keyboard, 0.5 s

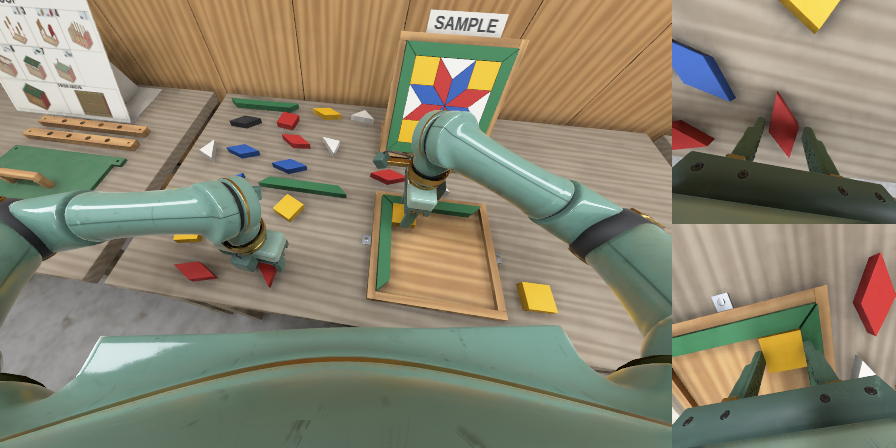R 163 445 277, -1 100 0, 16 1 99, 53. L -147 458 159, -1 100 -1, 97 1 -23, 52. Base. Camera 485, 0 88 48, 100 0 0

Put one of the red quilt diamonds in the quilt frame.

R> r11 z15 L> r12 x52
